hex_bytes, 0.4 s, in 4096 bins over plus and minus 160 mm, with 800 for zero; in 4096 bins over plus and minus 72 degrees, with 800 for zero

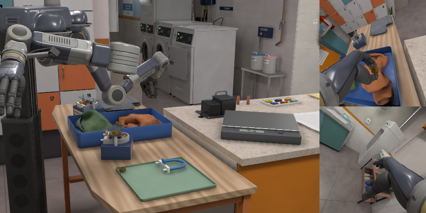R -362 274 971, 0 94 -34, 13 -34 -93, 96, tips 15 -12 123, 21 106 124, 4 106 125, -13 107 122, -28 104 102. L -34 497 2099, 15 98 11, 70 -2 -71, 19, tips 15 -29 124, 24 -64 125, 7 -63 126, -10 -42 56, -22 -42 51. Base. Camera 699, 0 26 97, 100 -1 0

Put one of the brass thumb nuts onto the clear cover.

8008008008008008000008008008008008008008008008008008008008008008008086DB8688187F7767F48800800800800800800800800800800800800800800800800800800
